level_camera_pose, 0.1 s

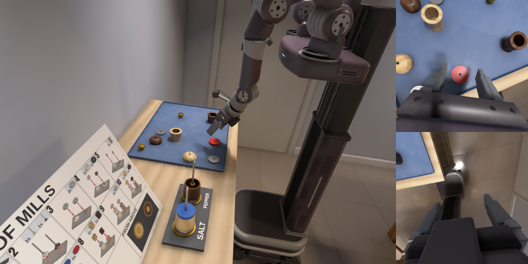R 286 367 1286, 0 100 0, 16 0 99, 94. L 112 517 877, -38 87 32, 63 0 78, 63. Base. Camera 1431, 4 52 85, 100 -8 0
R572592571500600500516500599094 L528629469462587532563500578063 B500500500

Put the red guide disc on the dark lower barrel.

L528633470
